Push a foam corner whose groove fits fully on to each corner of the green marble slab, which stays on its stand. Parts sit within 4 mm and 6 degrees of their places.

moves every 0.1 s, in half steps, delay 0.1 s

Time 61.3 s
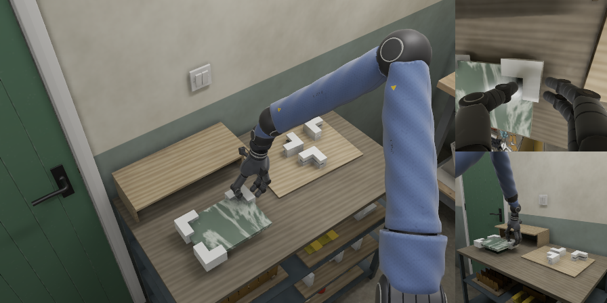C545 R503804506480597490581522554050t500463676i515536679m485535678e595645472

R504454500
R520460529
R538478561498502499500
R551492581497504501500
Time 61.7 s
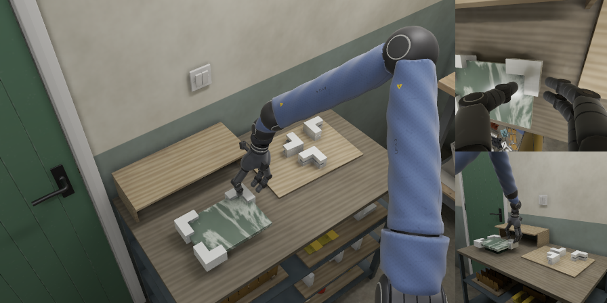C545 R506797510480597491581522554050t500463676i515536679m485535678e598642469

R558498590
R558498592500502500500
R556496591501504498500
R558498590501504498500
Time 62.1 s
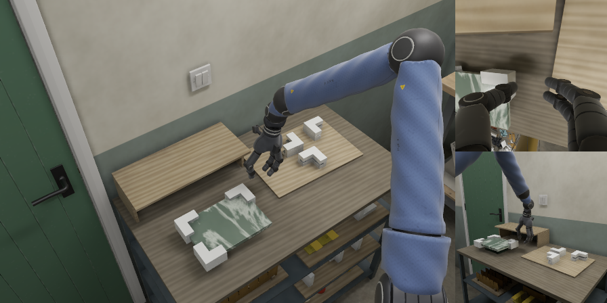C545 R518796531479597489582523552050t500463676i515536679m485535678e601645472

R558498590501504498500
R558498592
R556498591500502500500
R558498592500504500500
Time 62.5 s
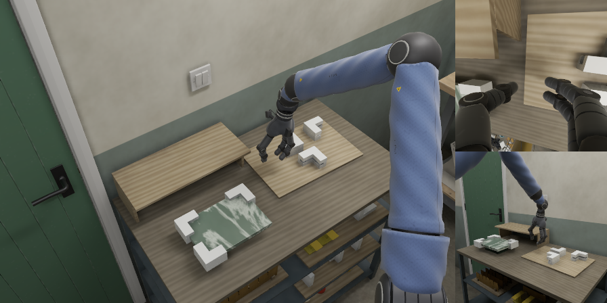C545 R531796551480597490584523550050t500463676i515536679m485535678e602651476

R558498592501504498500
R558498592501504498500
R556498589
R552498579502504501500
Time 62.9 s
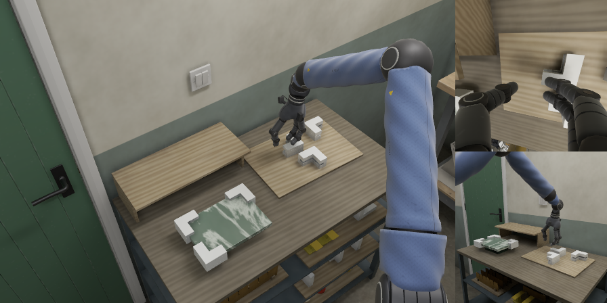C545 R544796572480597489585523548050t500463676i515536679m485535678e600659482

R544500565
R531504545
R518506525
R508504510501502498500
